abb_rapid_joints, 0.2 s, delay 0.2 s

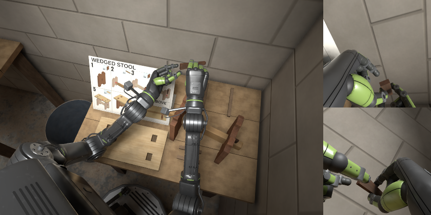R joints 44 -4 -31 84 18 -14 2, 647 110 390, 76 56 -33, 25 22 94, 6, tips 16 32 124, 16 59 126, 7 45 63, -10 43 56, -22 42 51. L joints 24 6 -19 117 -25 -55 144, 599 144 380, 84 -47 27, -54 -77 34, 20, tips 15 -22 125, 15 -71 126, 6 -43 74, -10 -40 66, -21 -39 60. Torso joints 475. Base. Camera 203 -159 1036, 33 32 -89, 67 -74 -2
T_ROB_R: MoveAbsJ [43.9,-3.7,-31.4,83.7,17.8,-14.4,2.4], vmax, fine, tool0;
T_ROB_R: g_MoveTo 5.7;
T_ROB_R: Set_thumb [16.0,31.7,124.2];
T_ROB_R: Set_index [16.4,59.3,125.9];
T_ROB_R: Set_middle [6.8,45.3,63.0];
T_ROB_R: Set_ring [-10.3,42.8,55.6];
T_ROB_R: Set_little [-22.0,41.7,50.7];
T_ROB_L: MoveAbsJ [24.0,6.4,-19.0,117.0,-24.5,-54.6,144.1], vmax, fine, tool0;
T_ROB_L: g_MoveTo 20.3;
T_ROB_L: Set_thumb [15.1,-22.1,124.6];
T_ROB_L: Set_index [14.8,-71.3,125.7];
T_ROB_L: Set_middle [6.3,-43.4,73.8];
T_ROB_L: Set_ring [-9.8,-40.3,66.0];
T_ROB_L: Set_little [-21.1,-39.1,59.8];
Set_torso [475.0];
Set_base [0.0,0.0,0.0];

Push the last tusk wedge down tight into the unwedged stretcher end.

T_ROB_R: MoveAbsJ [43.9,-3.8,-31.4,83.8,17.7,-14.5,2.4], vmax, fine, tool0;
T_ROB_R: g_MoveTo 0.0;
T_ROB_R: Set_thumb [17.1,41.7,121.3];
T_ROB_R: Set_index [17.7,48.7,122.5];
T_ROB_R: Set_middle [6.8,45.4,63.0];
T_ROB_R: Set_ring [-10.6,42.2,56.1];
T_ROB_R: Set_little [-21.3,40.8,51.4];
T_ROB_L: MoveAbsJ [27.6,5.1,-19.9,112.7,-25.0,-54.8,144.6], vmax, fine, tool0;
T_ROB_L: Set_thumb [15.4,-22.6,124.7];
T_ROB_L: Set_index [15.1,-70.8,125.8];
T_ROB_L: Set_middle [6.3,-43.6,74.1];
T_ROB_L: Set_ring [-9.9,-40.2,66.0];
T_ROB_L: Set_little [-20.7,-39.2,59.2];
